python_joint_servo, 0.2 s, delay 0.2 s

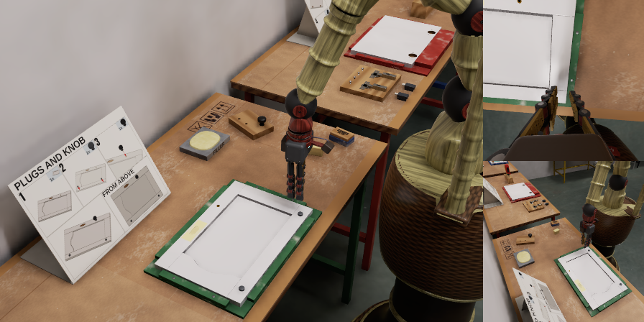R joints -26 7 44 109 1 21 15, 395 182 87, -2 0 -100, 17 -99 0, 26. Torso joints 235. Base. Camera -229 1390 1189, 45 -67 -60, -83 -55 -1
arm.servo_j([-0.454, 0.116, 0.765, 1.904, 0.024, 0.367, 0.260])
arm.gripper.move(0.026)
torso.move(0.235)
base.move(0.000, 0.000, 0.000)

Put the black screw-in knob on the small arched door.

arm.servo_j([-0.281, 0.163, 0.727, 1.831, -0.019, 0.430, -0.177])
arm.gripper.move(0.034)
